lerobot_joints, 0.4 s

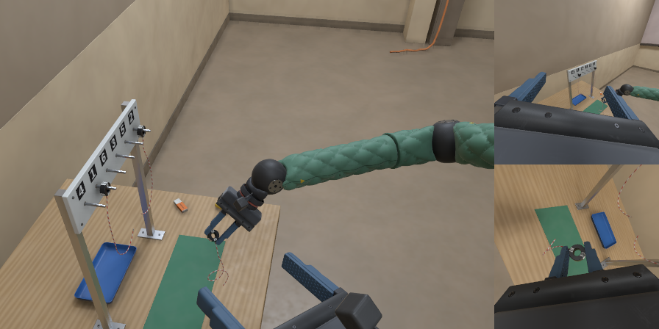R joints 39 50 -49 95 -115 45 -60, 885 -300 208, 57 45 -69, 81 -13 57, 29. L joints 69 64 -59 139 28 -39 -134, 682 143 669, 80 -60 -7, -60 -76 -26, 110. Torso joints 887. Camera 617 432 1077, 19 -75 -63, -97 -25 0
{"right_j1.pos": 39.3, "right_j2.pos": 50.1, "right_j3.pos": -48.6, "right_j4.pos": 95.1, "right_j5.pos": -114.8, "right_j6.pos": 44.7, "right_j7.pos": -60.0, "right_grip.pos": 26, "left_j1.pos": 68.9, "left_j2.pos": 64.3, "left_j3.pos": -58.8, "left_j4.pos": 138.7, "left_j5.pos": 28.2, "left_j6.pos": -39.4, "left_j7.pos": -134.0, "left_grip.pos": 100, "t1.pos": 887.0}

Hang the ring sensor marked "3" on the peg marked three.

{"right_j1.pos": 48.6, "right_j2.pos": 51.9, "right_j3.pos": -52.5, "right_j4.pos": 97.8, "right_j5.pos": -117.1, "right_j6.pos": 48.5, "right_j7.pos": -82.9, "right_grip.pos": 21, "left_j1.pos": 68.9, "left_j2.pos": 64.4, "left_j3.pos": -58.7, "left_j4.pos": 138.7, "left_j5.pos": 28.2, "left_j6.pos": -39.4, "left_j7.pos": -134.0, "left_grip.pos": 100, "t1.pos": 887.0}
